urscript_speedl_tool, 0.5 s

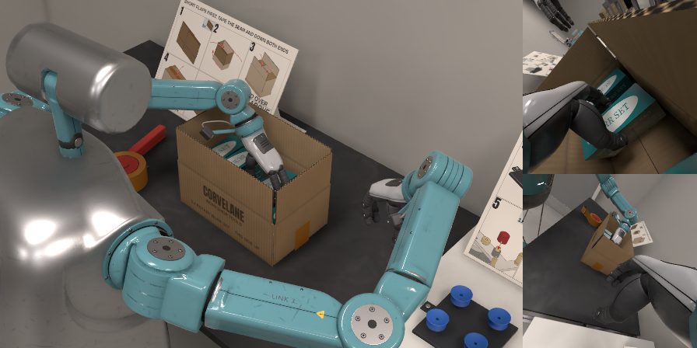R 219 957 1002, 0 100 1, -48 -1 88, 57, tips 15 11 124, 21 82 125, 4 83 126. L 9 1109 1290, 1 100 2, -73 0 69, 57, tips 16 -10 124, 21 -82 125, 4 -83 125. Base. Camera 1984, 0 64 77, 100 0 0

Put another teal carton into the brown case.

speedl(in_tool([0.000, 0.000, 0.000, 0.00, 0.00, 0.00]), a=5) # right
rq_move(105) # right
set_thumb([0.000, 0.000, 0.000]) # right
set_index([0.000, 0.000, 0.000]) # right
set_middle([0.000, 0.000, 0.000]) # right
speedl(in_tool([-0.003, 0.006, -0.144, 0.00, 0.00, -0.01]), a=5) # left
rq_move(99) # left
set_thumb([0.000, 0.000, 0.000]) # left
set_index([0.000, 0.000, 0.000]) # left
set_middle([0.000, 0.008, 0.002]) # left
set_base([0.000, 0.000, 0.000])
